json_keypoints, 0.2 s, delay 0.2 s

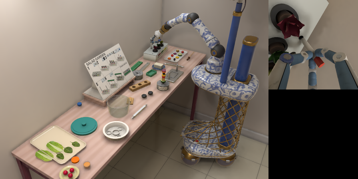R 755 -179 1012, 64 3 -77, 77 8 64, 9, tips 0 -10 144, 13 5 145, -13 5 145. Base. Camera -441 2019 2074, 45 -70 -55, -84 -54 0
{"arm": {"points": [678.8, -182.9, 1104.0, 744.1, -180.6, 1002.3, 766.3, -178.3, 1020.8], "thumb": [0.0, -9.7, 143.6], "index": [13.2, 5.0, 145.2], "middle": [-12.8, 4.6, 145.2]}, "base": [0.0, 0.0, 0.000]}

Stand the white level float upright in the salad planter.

{"arm": {"points": [680.6, -185.1, 1099.7, 746.6, -180.7, 999.1, 762.2, -179.1, 1011.4], "thumb": [0.0, -8.0, 142.5], "index": [4.1, 2.1, 141.0], "middle": [-3.5, 1.7, 140.2]}, "base": [0.0, 0.1, 0.000]}
